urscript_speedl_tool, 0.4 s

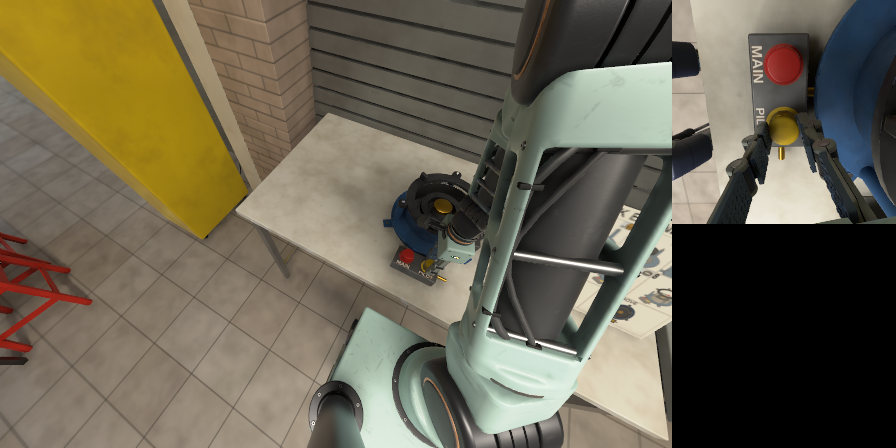R 278 636 252, 0 100 0, 25 0 97, 33. Base. Camera 709, 0 86 52, 100 0 0

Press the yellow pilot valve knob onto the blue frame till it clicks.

speedl(in_tool([0.000, 0.000, 0.000, -0.01, 0.00, 0.00]), a=5)
rq_move(166)
set_base([0.000, 0.000, 0.000])
